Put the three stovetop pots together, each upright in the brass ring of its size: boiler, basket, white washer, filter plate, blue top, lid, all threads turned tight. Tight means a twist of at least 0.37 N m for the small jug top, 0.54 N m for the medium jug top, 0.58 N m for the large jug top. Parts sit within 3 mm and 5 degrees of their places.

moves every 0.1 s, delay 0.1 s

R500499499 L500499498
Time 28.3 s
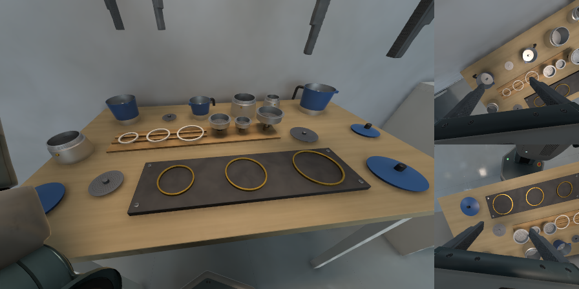C539 R561510330500600500404500527128e601464258 L445501385500600500596500474128e417474315

R501498499 L500498498
R500496499e500497502 L500495498e502497502
R500492499e500493502 L501491499e503493502
R500487498e500487502 L501486499e502488502
R501482498e500483502 L501482499e502484502
R501477498e500479502 L500477498e502479503
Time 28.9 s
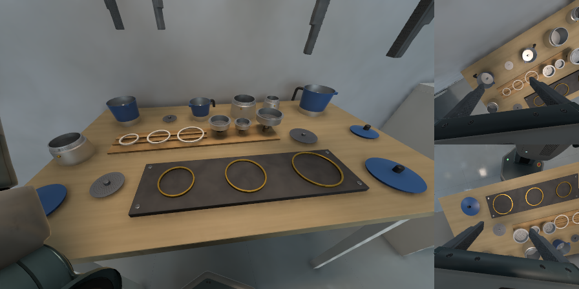C539 R561510330500600500404500527128e601464258 L445501385500600500596500474128e417474315

R501473499e500476503 L500473498e503476503
R500468499e499474503 L500468498e505474503
R500466499e498473503 L501466499e507473504
R500467499e498472503 L501467499e507473503
R500470499e499473502 L500470499e504473503
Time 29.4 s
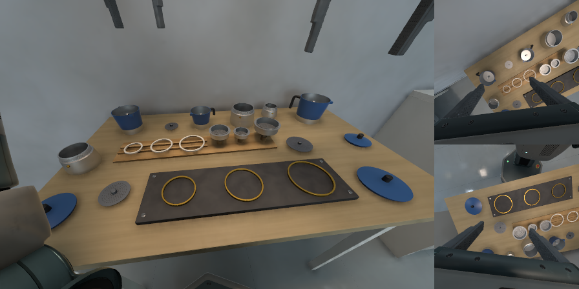C539 R561509330500600500404500527128e601464258 L445500385500600500596500474128e418474315

R500472498e500473502 L500472499e502474502
R500471498e500473502 L500471498e503473502
R500472498e500474502 L500472498e502474502
R501472499e500474503 L500471498e503474502
R501473499e500474503 L500472499e502475503
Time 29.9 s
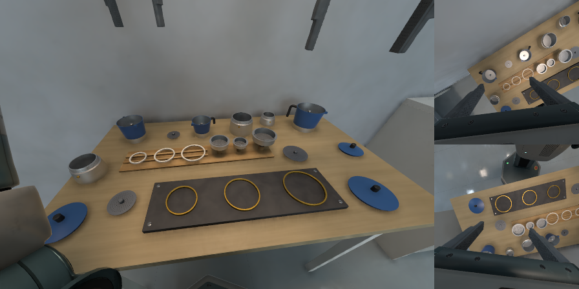C539 R561508330500600500404500527128e600464258 L445499385500600500596500474128e418474315

R501472499e500474503 L501471499e503474503
R500473499e500473502 L501473499e502474503
R500472498e500473502 L501471498e502474502
R500472498e500473502 L500472498e501474502
R500470498e499473503 L500470498e503473502
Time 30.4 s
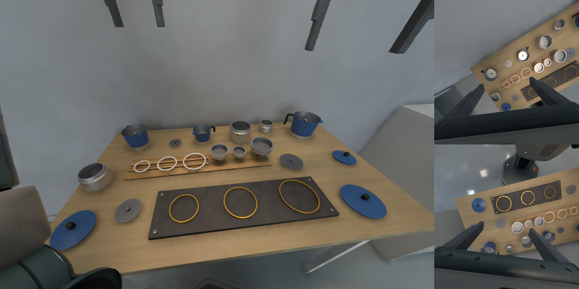C539 R561508330500600500404500527128e600464258 L445499385500600500596500474128e418474315

R501471499e500473503 L500472498e502474503
R501471499e499473503 L501471498e504473503
R501473499e500474503 L501472498e502474503
R500472498e499474503 L500471499e504473502
R500472498e500474503 L500472498e502474503
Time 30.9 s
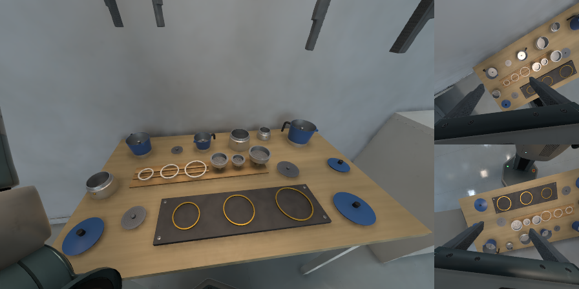C539 R561508330500600500404500527128e600464258 L445499385500600500596500474128e418474315

R500471498e499474502 L500471498e503474503
R500473499e500474502 L501473498e501475503
R501473499e500474502 L500472499e502475503
R501473499e500474503 L501473499e502475503
R501471498e500474503 L500471499e504474503
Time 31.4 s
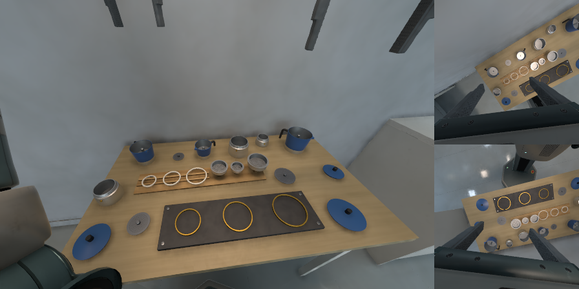C539 R561508330500600500404500527128e600464258 L445499385500600500596500474128e418474315

R500472498e500474503 L501472498e502474503
R500471498e499473503 L500470498e504473502
R500472498e499473503 L500471498e502474503
R500472499e499473503 L500471498e502474503
R501471499e499473503 L501471498e502474503
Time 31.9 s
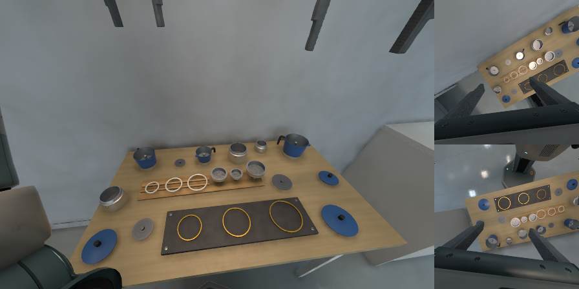C539 R561508330500600500404500527128e600464258 L445499385500600500596500474128e418474315

R501472499e500473503 L501472498e502474503
R501474498e501474502 L501474498e501474502
R500478498e502475502 L501478498e498475502
R500482498e501479502 L500482498e498479501
R500487498e501486502 L500487498e500486502
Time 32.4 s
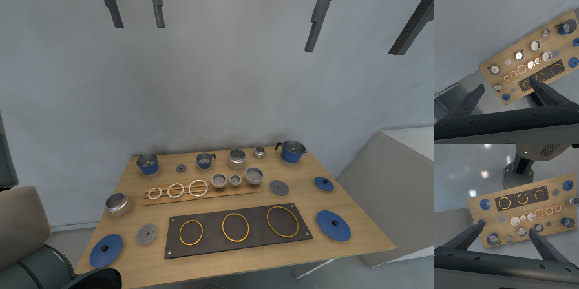C539 R561509330500600500404500527128e601464258 L445500385500600500596500474128e417474315

R501492498 L500492498
hold
R501498499
hold
hold
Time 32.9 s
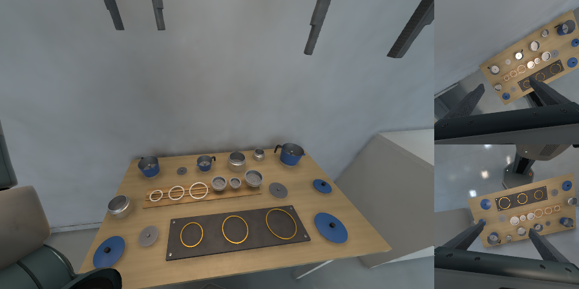C539 R561510330500600500404500527128e601464258 L445501385500600500596500474128e416474315

hold
B500499502
B499494511
B497485526
B494475542
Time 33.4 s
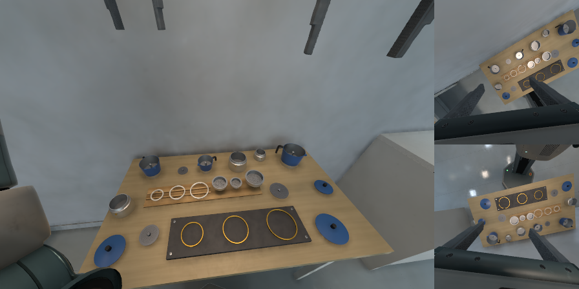C539 R561510330500600500404500527128e601464256 L445501385500600500596500474128e417474315

B493467556
B493462566
B493458572
B492457574
B492459571
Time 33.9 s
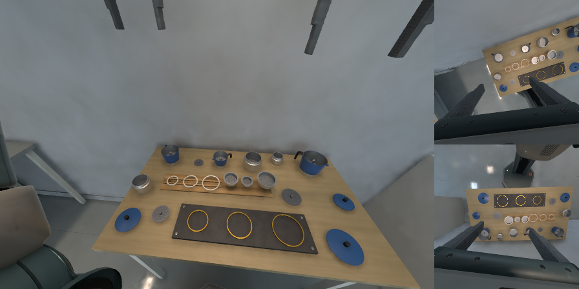C539 R561510330500600500404500527128e600464256 L445501384500600500596500474128e417474318

B493463565
B494469554
B496477540
B497487523
hold
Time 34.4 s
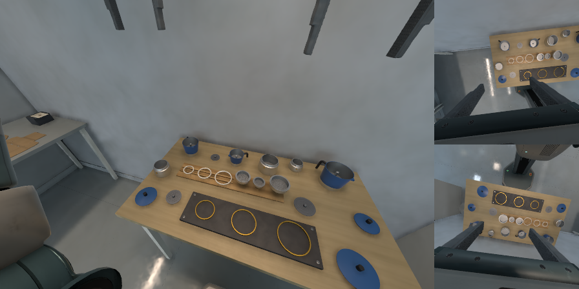C539 R561510330500600500404500527128e600464258 L445501385500600500596500474128e416474317

hold
hold
hold
hold
hold
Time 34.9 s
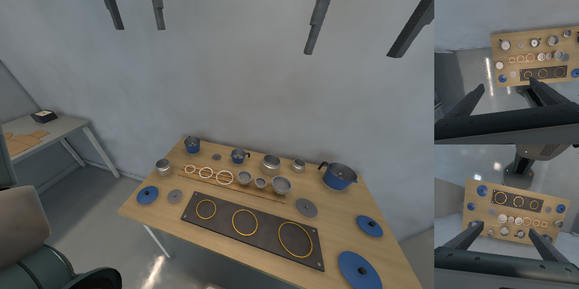C539 R561510330500600500404500527128e601464257 L445501385500600500596500474128e417474315

hold
hold
hold
hold
R500499498
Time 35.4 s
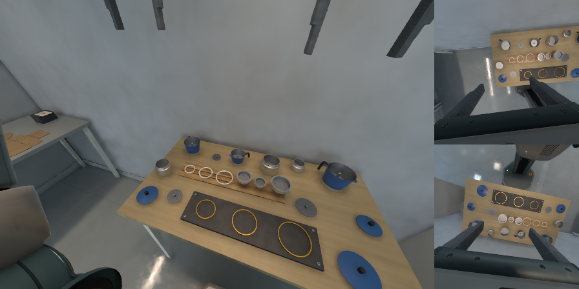C539 R561510330500600500404500527128e601464258 L445501385500600500596500474128e417474315

hold
R501501499500500500460 L501500498500500500468
R505510504500504500460 L499512498500496500500e490507504
R511523510500509500460 L497526499500491500500e476515507
R518539518500515500488e515514514 L493544500500485500500e461523508
R522550524500519500500e522522521 L491557501500482500500e457525506
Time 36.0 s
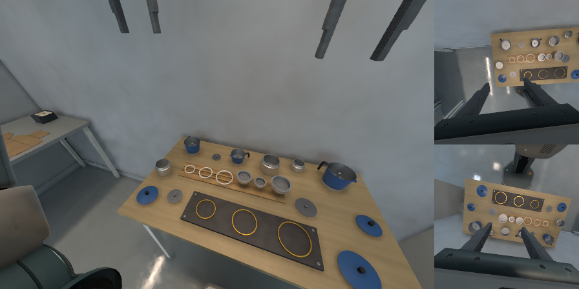C539 R563513332500600500405500530083e602465259 L444504385500600500597500477096e413475315

R525557528500521500500e523524523 L490565501500479500500
R527559529501522500500e523528525 L491568500500478500500e459530506
R527559528501522500500e522530526 L492568499500477499500
R527559528501523500500 L491568499500478499500
R526560528501523500500e521536529 L491569499500478499500e469536509
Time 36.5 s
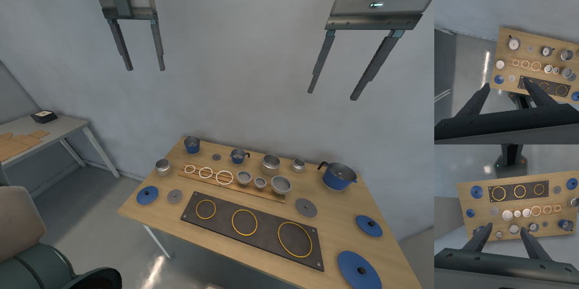C539 R572535343500600499418500557080e611474267 L440530385499600500600501506096e395486317

R527560528501523500500e519535528 L490569500500478499500e471538511
R527560528501522500500e519539529 L491569500500478500500e472543513
R527560529501522500500e517540529 L491568500500478500500e475545513
R527560529501522500500 L491568500501478500500e477546513
R527561528501522500500e514544528 L491569500501478500500
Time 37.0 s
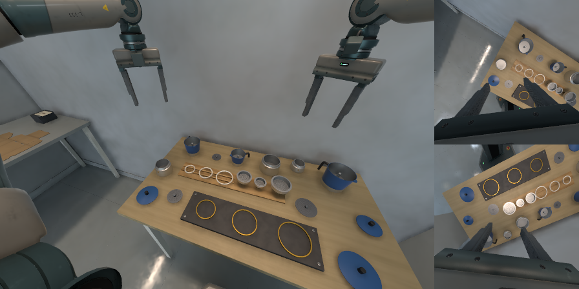C539 R583561355500600499440500580080e619489277 L436560386500600500593501537096e383502320

R526560528501522500500e511543528 L491569500500478500500e483543509
R526560527501522500500e507543527 L491569500500478499500e485540509
R527560528501522500500e505543527 L491568500500478499500
R526561528501521500500e504547527 L490569500501478500500e489536507
R526561527501521500500 L490568499501478500500e491537507
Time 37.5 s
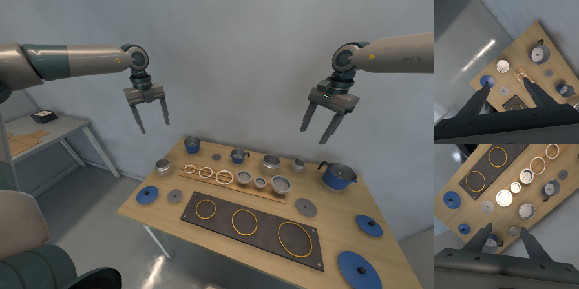C539 R594586367500600499469500595080e623506288 L432589387500600500576500565096e375519323

R526561527501521500500 L491569500500478500500
R526561527501522499500 L491568500500478500500
R525561527501521499500 L491568501500479500500
R524562527501521499500e489555527 L491568500501480500500e498535507
R524562527501520500500 L492566500501481499500e499536507
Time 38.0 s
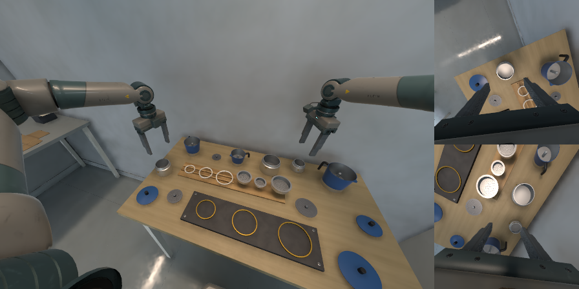C539 R605612379500600499499501600080e623524298 L428618387499600499552501586096e372533326

R523562525501520500500 L493556499501484499500
R523560523501519500500 L495542499501488500500
R518553519501515500500 L498525499501493500500
R513542513501510499500
R507526507501505499500
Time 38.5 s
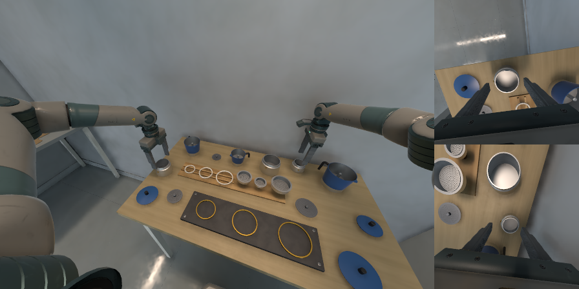C539 R614638390499600499527501596080e616546307 L425640387500600500532500595096e371544327

R502512502
R501503499501501500500
R500500498
hold
hold
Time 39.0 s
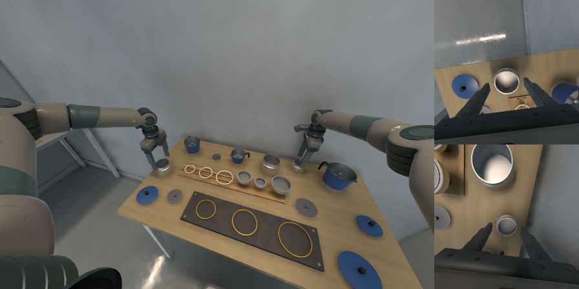C539 R616645392500600500532500595080e614553310 L425641388500600500531500595096e371544328

hold
hold
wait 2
R501498497 L501498498
L501498497
R501497497
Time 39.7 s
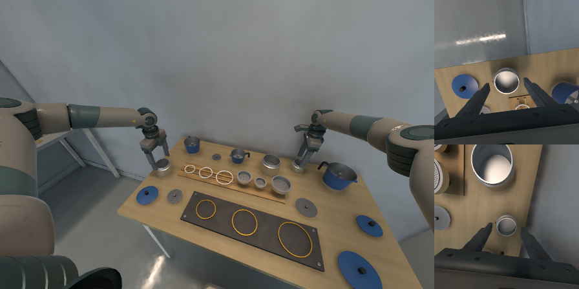C539 R616645392500600500532500595080e614553309 L425641388500600500531500595096e371544328

L501498498
hold
hold
hold
R500506498
R500513498
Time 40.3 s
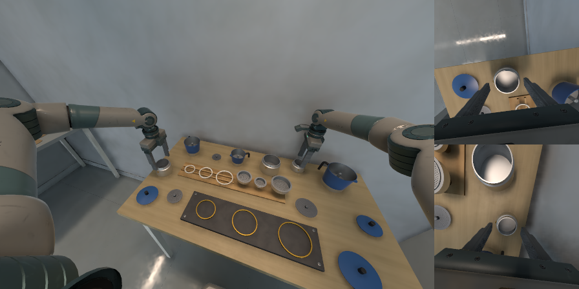C539 R616644392500600500532500595080e614552309 L426641387500600500531500595096e371544327

R500516498
R500514499
hold
hold
hold
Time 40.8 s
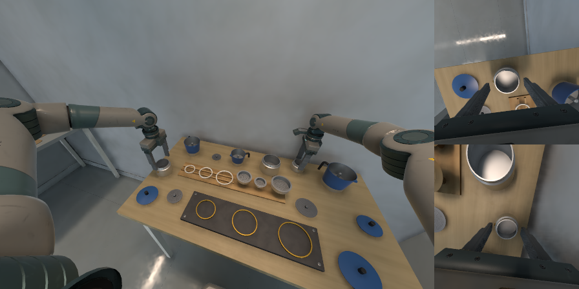C539 R616650392500600500532500595080e613556310 L426641387500600500531500595096e371544327

hold
R501499498500500500470
hold
hold
hold
R500495498
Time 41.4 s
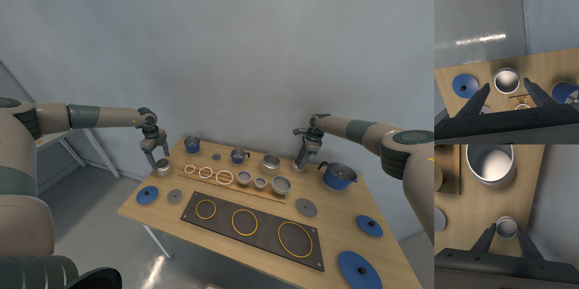C539 R616650392500600500532500595059e613556310 L426641387500600500531500595096e371544327

R500486498
R496472496
R490456492
R478449486 L500498498
R466450479
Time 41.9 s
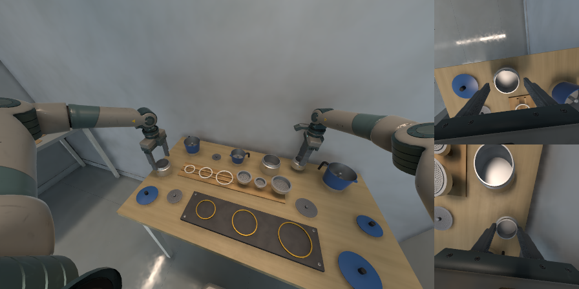C540 R614641391500600500532500595059e615550308 L426641387500600500531500595096e371544327

R454458474
R447467471e502461491
R443476469
R440482468
R439488466
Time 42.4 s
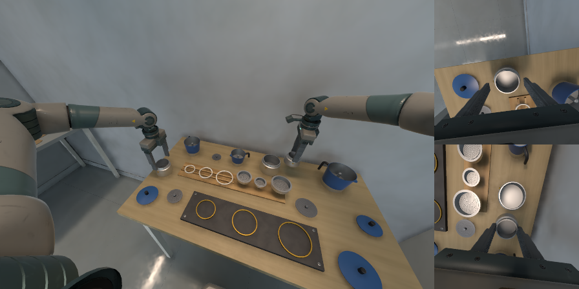C539 R594626381500600500532500595059e619532303 L425641387500600500531500595096e371544327

R438491466
R438495466
R438497467
R438499467e477485509
R438501467
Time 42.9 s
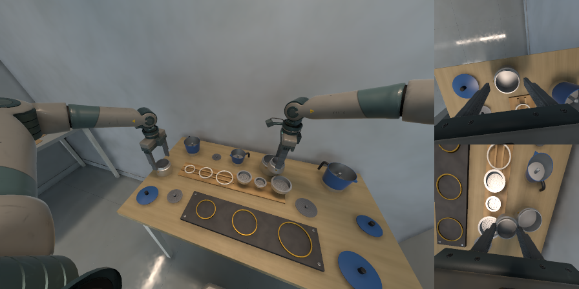C539 R568623368500600500532500595059e615523303 L426641387500600500531500595096e371544328

R438502467
R439504466
R439505467
R440507467
R439509467e458495516
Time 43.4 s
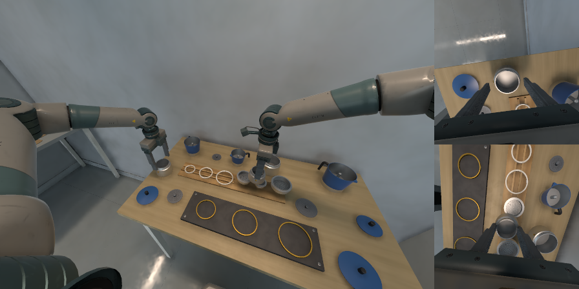C539 R543625355500600500532500595059e604517307 L426641387500600500531500595096e371544328

R440510467
R439511467
R440512467
R440513468
R441515468
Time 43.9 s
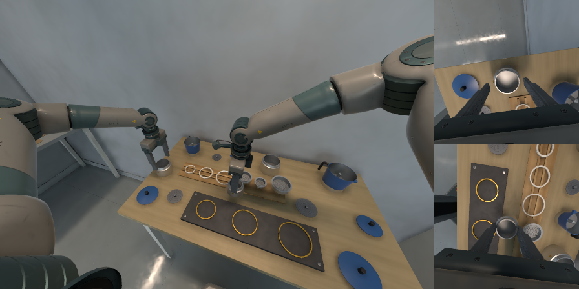C539 R518630342500600500532500595059e585515314 L426641387500600500531500595096e372544328

R442518468
R444521469e443511510
R453523474e452517509
R467523481e470524509
R482518489e489528509
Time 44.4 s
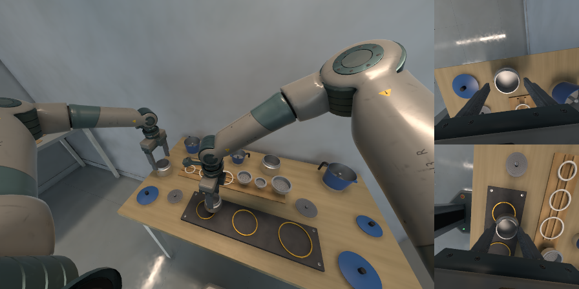C539 R495638330500600500532500595059e563518318 L426641387500600500531500595096e372544328

R493510495e498520506
Re500510503
hold
R500499498
hold
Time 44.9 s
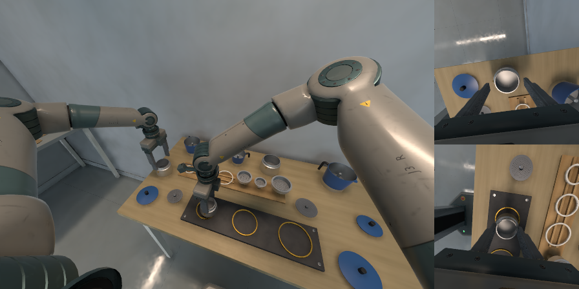C539 R491642328500600500532500595059e560524320 L426641387500600500531500595096e372544328

hold
hold
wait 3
R499499499 L500500499
R497499500 L500502500
R495500501 L500504501
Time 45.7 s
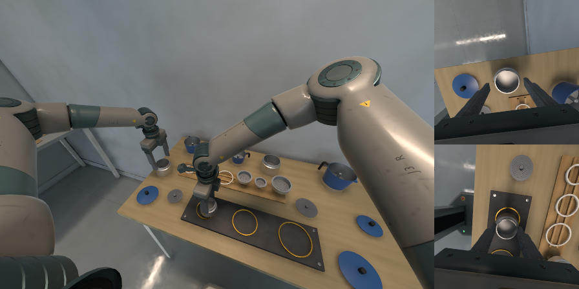C539 R491642328500600500532500595059e560524320 L426641387500600500531500595096e372544328

R494500501 L500505500
R494501501 L501505500
R495501500501500500500 L501505499
R497503500 L501505499
R499504499 L500505498
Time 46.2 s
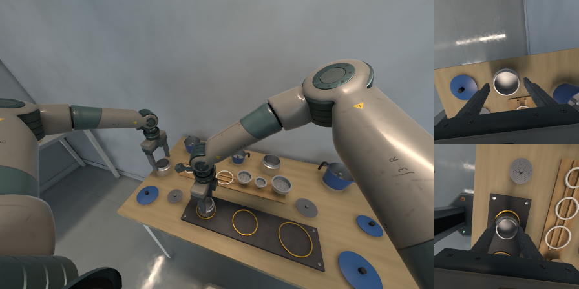C539 R489643329500600500532500595059e558525320 L426643388500600500532500595096e373545328

R500505499e500511503 L500505498
R501506499e505515504 L500505498
R501506499e507520505 L501503499
R501506499e507520505
hold
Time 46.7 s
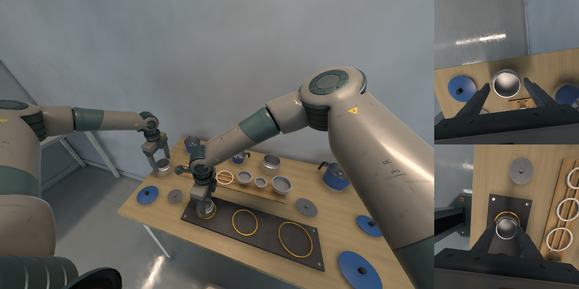C539 R489645329500600500532500595059e558529321 L426646388500600500531500595096e373546329

hold
R501499498
hold
hold
R501499499
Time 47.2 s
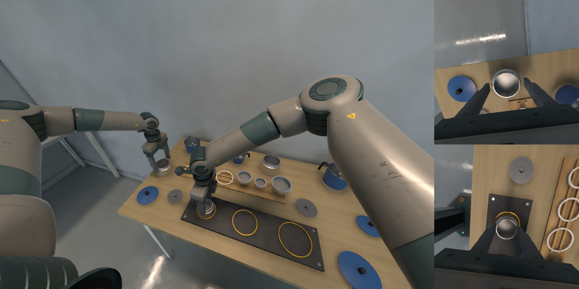C539 R489646329500600500532500595059e560532322 L426647388500600500531500595096e373546329

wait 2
R501498499500500500521 L501499498500500500470
hold
R500497499
R500496499 L500497499
R500491499 L500492499
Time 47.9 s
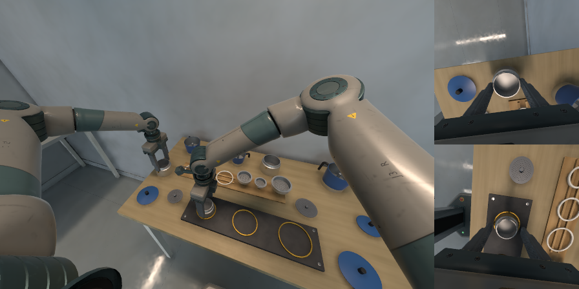C539 R489646329500600500532500595080e560532322 L426647388500600500531500595076e373546329

R502484498 L502484498
R510477496 L513474491
R521474493e520479494 L525467481
R538476489e534476491 L539466471
R553481485 L549469465
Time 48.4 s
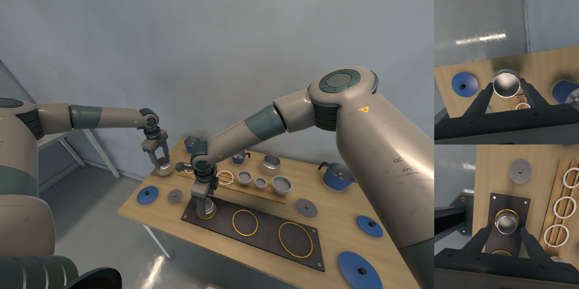C539 R491640328500600500532500595080e563527321 L429640386500600500531500595076e373544328

R563487482 L555475461e517485512
R567491482 L557479460e521485515
R568494481 L557483459e526486518
R568496481 L557485458e531486520
R568497480 L557487458
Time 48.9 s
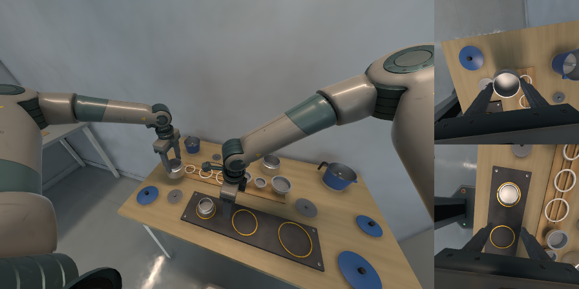C539 R515634322499600501532500595080e585518315 L450630371500600501531499595076e378537332

R568497481 L558488458
R568498481e560495469 L558490458
R568498481e565505465 L558492457
R568499481e571516460 L558493457
R568500481e577529453 L558494457
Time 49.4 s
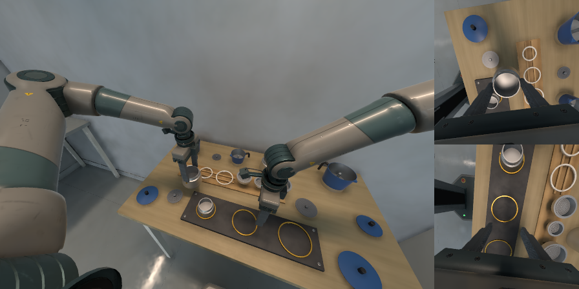C539 R543633315499600500532500595080e611516303 L474626354500600501531499595076e394532341

R568501481e574530447 L559496457
R568501481e570533441 L559498457
R568500481e563529436 L558500457
R567501481e559533431 L557503458
R567501481e550528429 L557507458
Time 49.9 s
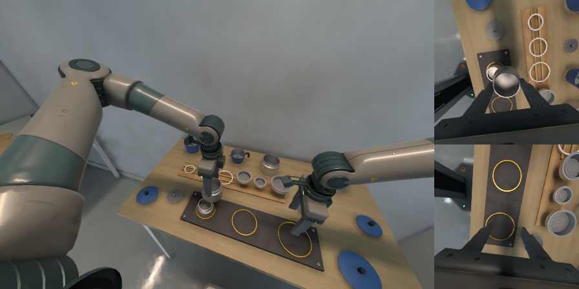C539 R570633308499600500532500595080e641527280 L497625337500600501531500595076e419528350

R565502482e543529429 L556511459
R557501484e533527436 L553519461
R545501487 L547526465
R528500492 L533530475
L519528485e531521501
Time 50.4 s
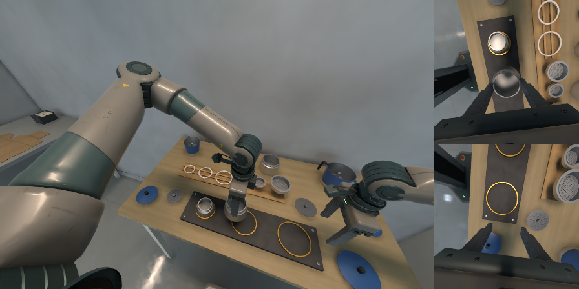C539 R596634301499600500532500595080e659539251 L520631321499600500531500595076e449531354

L506519494
hold
L499502499
hold
hold
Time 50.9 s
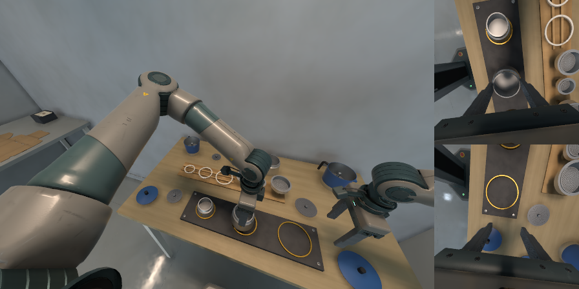C539 R599634300500600500532500595080e660540248 L525638317500600500531500595076e457536354

hold
hold
hold
hold
hold
